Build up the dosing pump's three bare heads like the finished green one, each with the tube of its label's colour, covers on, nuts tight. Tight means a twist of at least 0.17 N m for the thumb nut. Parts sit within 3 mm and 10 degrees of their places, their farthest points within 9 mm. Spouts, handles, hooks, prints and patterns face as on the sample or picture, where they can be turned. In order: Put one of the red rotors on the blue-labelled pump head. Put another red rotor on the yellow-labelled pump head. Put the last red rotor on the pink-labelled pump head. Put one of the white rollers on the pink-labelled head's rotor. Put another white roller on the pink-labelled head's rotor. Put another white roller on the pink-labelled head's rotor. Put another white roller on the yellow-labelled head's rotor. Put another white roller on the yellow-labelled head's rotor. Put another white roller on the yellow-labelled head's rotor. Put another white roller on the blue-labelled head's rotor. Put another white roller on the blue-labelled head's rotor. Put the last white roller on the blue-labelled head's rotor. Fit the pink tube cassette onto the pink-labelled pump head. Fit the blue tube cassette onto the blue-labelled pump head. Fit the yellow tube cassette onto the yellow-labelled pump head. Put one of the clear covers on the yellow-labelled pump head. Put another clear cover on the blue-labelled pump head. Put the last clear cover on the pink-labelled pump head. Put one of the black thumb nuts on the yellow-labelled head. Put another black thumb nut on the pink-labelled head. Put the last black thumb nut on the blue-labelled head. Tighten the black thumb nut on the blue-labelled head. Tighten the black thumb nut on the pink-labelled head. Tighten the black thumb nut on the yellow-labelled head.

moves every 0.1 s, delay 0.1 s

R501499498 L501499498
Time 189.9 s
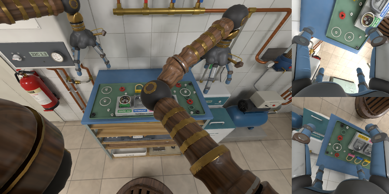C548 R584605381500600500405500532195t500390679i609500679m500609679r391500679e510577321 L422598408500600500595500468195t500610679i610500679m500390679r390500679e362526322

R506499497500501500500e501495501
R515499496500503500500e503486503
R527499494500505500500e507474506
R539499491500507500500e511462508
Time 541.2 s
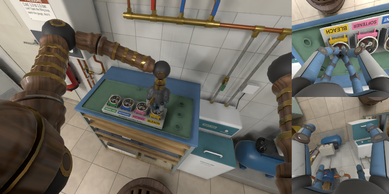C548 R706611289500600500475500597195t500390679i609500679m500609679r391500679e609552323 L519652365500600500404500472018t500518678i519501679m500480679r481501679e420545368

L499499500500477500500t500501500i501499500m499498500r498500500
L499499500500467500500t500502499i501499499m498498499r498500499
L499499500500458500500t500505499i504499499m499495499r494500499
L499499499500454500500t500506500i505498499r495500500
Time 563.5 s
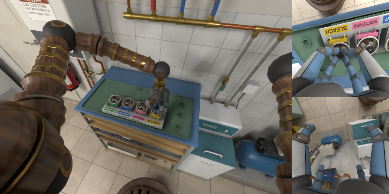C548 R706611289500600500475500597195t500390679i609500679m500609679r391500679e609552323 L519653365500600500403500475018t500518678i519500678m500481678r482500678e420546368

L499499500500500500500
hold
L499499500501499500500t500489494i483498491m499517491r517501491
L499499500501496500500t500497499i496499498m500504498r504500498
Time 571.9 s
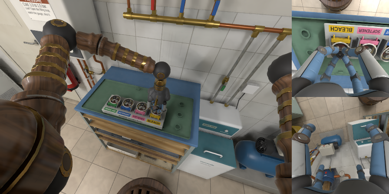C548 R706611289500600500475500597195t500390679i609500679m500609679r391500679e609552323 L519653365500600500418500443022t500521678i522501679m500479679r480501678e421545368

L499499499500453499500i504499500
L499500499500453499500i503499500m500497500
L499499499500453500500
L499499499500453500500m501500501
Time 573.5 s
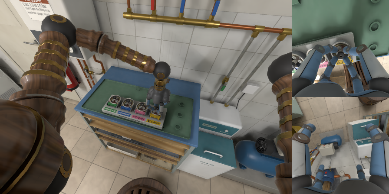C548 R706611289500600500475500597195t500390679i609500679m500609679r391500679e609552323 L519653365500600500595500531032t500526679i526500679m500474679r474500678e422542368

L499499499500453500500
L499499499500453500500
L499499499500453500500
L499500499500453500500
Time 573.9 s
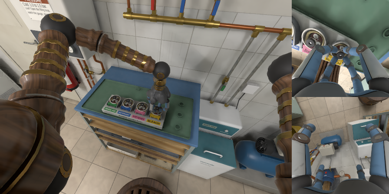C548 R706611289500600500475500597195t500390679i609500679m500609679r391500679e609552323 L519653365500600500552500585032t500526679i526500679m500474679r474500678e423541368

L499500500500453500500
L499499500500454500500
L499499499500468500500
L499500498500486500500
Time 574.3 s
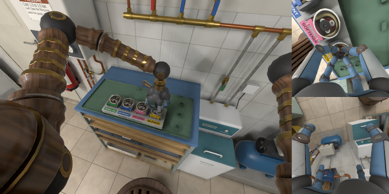C548 R706611289500600500475500597195t500390679i609500679m500609679r391500679e609552323 L519653365500600500484500599032t500526679i526500679m500474679r474500678e423539368

L499500499
hold
L499499499500501500500t500498500m500502500
L499499499500505500500t500494500i496500501m500506500r504500501
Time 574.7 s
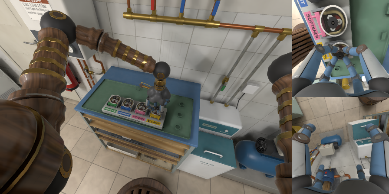C548 R706611289500600500475500597195t500390679i609500679m500609679r391500679e609552323 L519653365500600500472500596032t500526679i526500679m500474679r474500678e424539368

L499499499500510500500i496500500
L499499499500523500500t500494500i495500500m500506500r505500500
L499500499500538500500t500494499i494500499m500502499r506500499
L499500500500546500500t500499500i495500500r506500500
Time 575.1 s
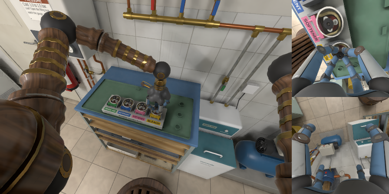C548 R706611289500600500475500597195t500390679i609500679m500609679r391500679e609552323 L519653365500600500490500599022t500520680i523500679m500478680r477500679e423539368

L499500499500547500500t500500499i495500500r501500500
L498500499500548499500t500492496i492500495m501512494r509500495
L498500499500548499500t500485492i483500489m501522489r518500489
L499500499500547500500t500479488i475500483m501529483r527500482
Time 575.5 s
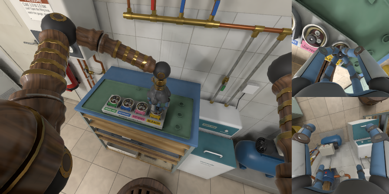C548 R706611289500600500475500597195t500390679i609500679m500609679r391500679e609552323 L519653365500600500557500582021t500520679i519500680m499479679r479500680e423541368

L499499499501541500500i476499485
L499499499501533500500m500526484r525499484
L498498499500528500500t500481489
L498498499500526500500m502526484
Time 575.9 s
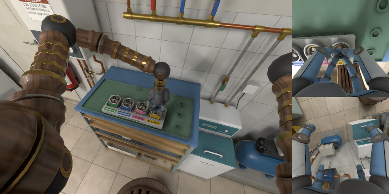C548 R706611288500600500475500597195t500390679i609500679m500609679r391500679e609552323 L519653365500600500594500534018t500518679i518500678m499481679r481501678e422542368

L498499499500526500500
L498499499500526500500
L498499499500520500500i478503486m504527484r526495484
L498499499500513500500
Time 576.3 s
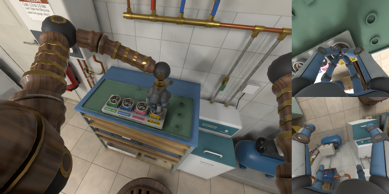C548 R706611288500600500475500597195t500390679i609500679m500609679r391500679e609552323 L519653365500600500600500492018t500518679i518498678m496481679r480504678e422543368

L498498499500510500500i477505486m506526484r525492484
L498498500500509500500
L498499500500509500500i477507486m507526485r525491485
L498498500500509500500
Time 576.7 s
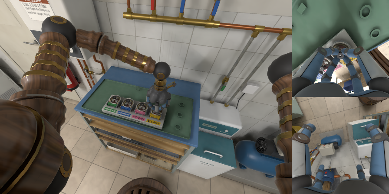C548 R706611288500600500475500597195t500390679i609500679m500609679r391500679e609552323 L519653365500600500598500478017t500518679i518497678m496481678r481504678e422543368

L498498500500514500500i478508486m509525485r525489485
L498499500500521500500
L498498500500520500500t499481489i478510486m510525485
L498498500500514500500
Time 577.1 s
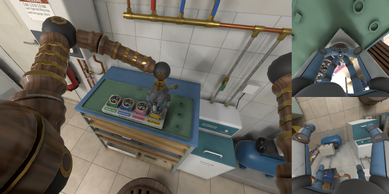C548 R706611288500600500475500597195t500390679i609500679m500609679r391500679e609552323 L519653365500600500590500457017t500518679i518497678m495482679r481503678e422543368

L498499500500510500500t499481489i478511486m511525485r524489485
L498499500500509500500
L498498500500509500500
L499499499500500500500t499481489i478512486m512524485r524488485
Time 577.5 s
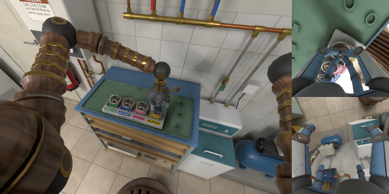C548 R706611289500600500475500597195t500390679i609500679m500609679r391500679e609552323 L519653365500600500582500442016t500518679i518498678m496482679r482503678e422544368

hold
Lt499481489m513525485
hold
hold
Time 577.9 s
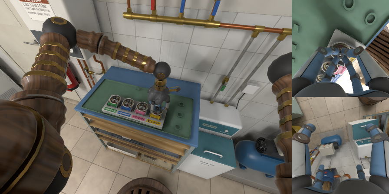C548 R706611289500600500475500597195t500390679i609500679m500609679r391500679e609552323 L519653365500600500582500443017t500518679i518500678m497482679r482500678e422544368

L499499500500502500500t499481488m510525484
L498499500500509500500t499481489
L498499499501516500500t499481489
L498498499501519499500t499481488
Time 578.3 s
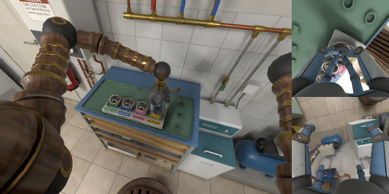C548 R706611289500600500475500597195t500390679i609500679m500609679r391500679e609552323 L519653365500600500579500439017t500518679i518501678m499482679r481500678e422544368

L498498499500520500500t499481488i477510485
L498498499500520500500t499481489
L498497499500519500500t499481489
L498497499500512500500t499481489r524491485
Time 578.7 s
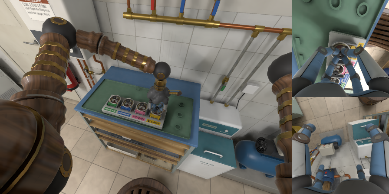C548 R706611288500600500475500597195t500390679i609500679m500609679r391500679e609552323 L519653365500600500560500420017t500518679i518500678m499482679r481500678e422544368

Lt499480489
Lt499480489
Lt499480488i477511485
Lt499485492i482504490m504519489r518493489
Lt500495498i494503497m503507497r506498497
Lt500501500i501500500m501500500r499500500
Lt500501500i501501500m501499500
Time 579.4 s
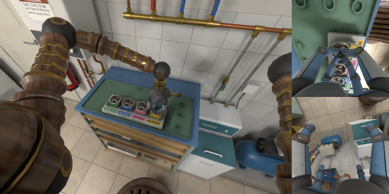C548 R706611288500600500475500597195t500390679i609500679m500609679r391500679e609552323 L519653365500600500552500415018t500519680i519499678m498481680r481501678e421544368

Lt500502499i502501499m501498499r499499499
Lt500502499i501501499m501498499r498499499
Lt500506499i505501499m501494499r494499500
Lt500511499i512501500m501490500r488500501
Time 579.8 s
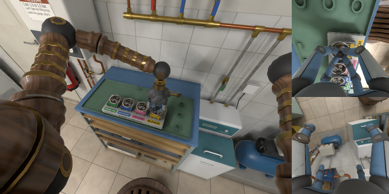C548 R706611288500600500475500597195t500390679i609500679m500609679r391500679e609552323 L519652365500600500551500414024t500522679i522500678m499479679r479500678e421543368

Lt500514499i517500500m501485500r484500501
Lt500513500i515500501m501486501r485500501
Li508500501m501490500r491500500
Lr496500500
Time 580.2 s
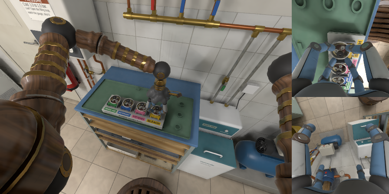C548 R706611289500600500475500597195t500390679i609500679m500609679r391500679e609552323 L519652365500600500551500414054t500538679i538500678m500464679r463500679e421543368

L499498499m500498500
L499492499
L499483499
L498470497
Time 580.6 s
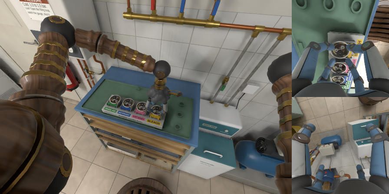C548 R706611288500600500475500597195t500390679i609500679m500609679r391500679e609552323 L519650364500600500551500414060t500540679i540500679m500460679r461500679e421543368

L497458495
L496452491
L495452487
L494460484e491486493
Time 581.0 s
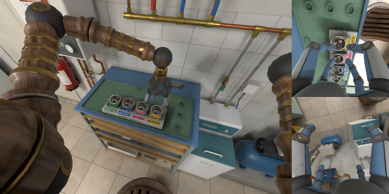C548 R706611288500600500475500597195t500390679i609500679m500609679r391500679e609552323 L517630361500600501551500414060t500540679i540500679m500460679r461500679e417529363

L494470483e490503498
L495481487e493509501
L496489490
hold
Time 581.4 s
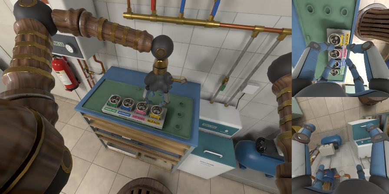C548 R706611289500600500475500597195t500390679i609500679m500609679r391500679e609552323 L516621356500600501551500414060t500540679i540500679m500460679r461500679e413530362

hold
L499500498
hold
hold
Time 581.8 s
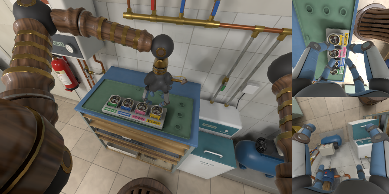C548 R706611289500600500475500597195t500390679i609500679m500609679r391500679e609552323 L515620355500600500551500414060t500540679i540500679m500460679r461500679e413529362

hold
hold
hold
hold
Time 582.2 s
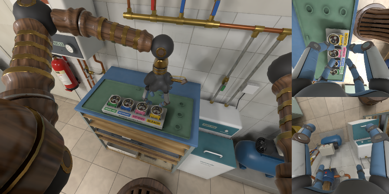C548 R706611289500600500475500597195t500390679i609500679m500609679r391500679e609552323 L515620355500600500551500414060t500540679i540500679m500460679r461500679e413529362

hold
hold
hold
hold
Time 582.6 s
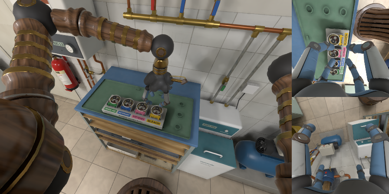C548 R706611289500600500475500597195t500390679i609500679m500609679r391500679e609552323 L515620355500600500551500414060t500540679i540500679m500460679r461500679e413529362

done
